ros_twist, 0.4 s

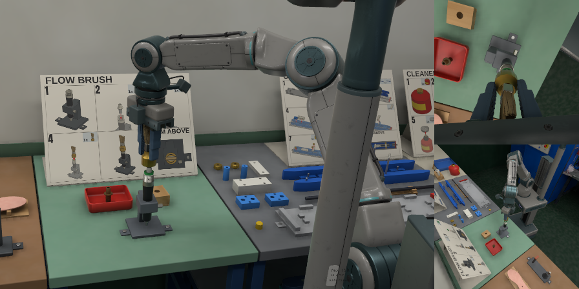R 480 388 206, 0 0 -100, -80 -61 0, 28. Base. Camera -717 408 730, 91 -13 -38, -11 -99 8

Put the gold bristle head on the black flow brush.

twist: {linear: {x: -0.001, y: 0.000, z: -0.024}, angular: {x: 0.00, y: 0.00, z: 0.00}}
gripper: {position: 0.000}
cmd_vel: {linear: {x: 0.000, y: 0.000}, angular: {z: 0.000}}
